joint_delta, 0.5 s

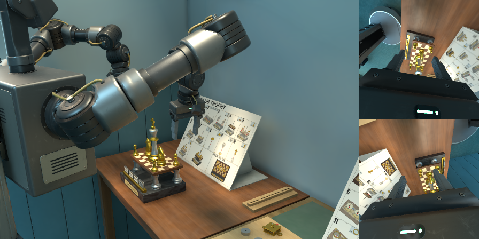R joints 118 26 -114 112 -57 17 103, 503 -133 257, 6 21 -98, -97 25 0, 70. L joints 118 35 -111 101 -71 29 55, 524 217 292, -5 -21 -98, 97 -24 0, 70. Torso joints 734. Base. Camera -320 -974 674, 66 69 -30, 71 -70 -4

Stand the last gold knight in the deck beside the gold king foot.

done
